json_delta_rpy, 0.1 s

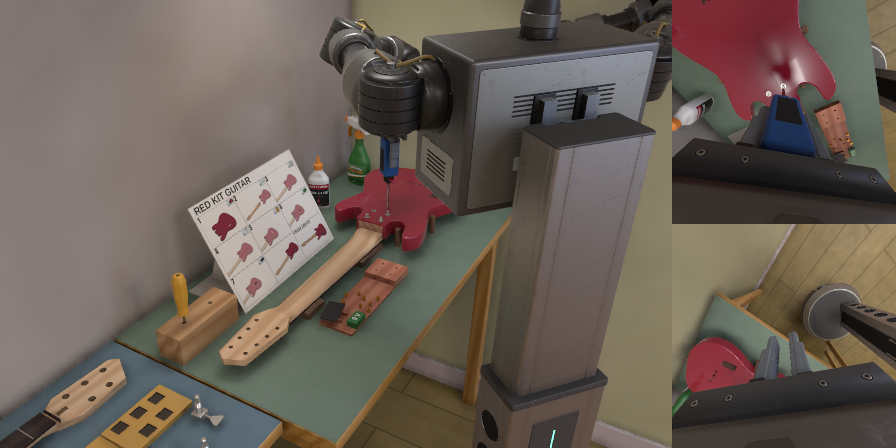R 390 -340 294, 0 0 -100, -100 1 0, 16. L 589 25 245, 0 0 -100, -100 2 0, 42. Base. Camera -876 678 951, 82 -28 -49, -33 -94 -1

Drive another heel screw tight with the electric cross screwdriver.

{"left": {"position": {"x": -0.1, "y": 0.3, "z": -1.9}, "grip": 0.29}}
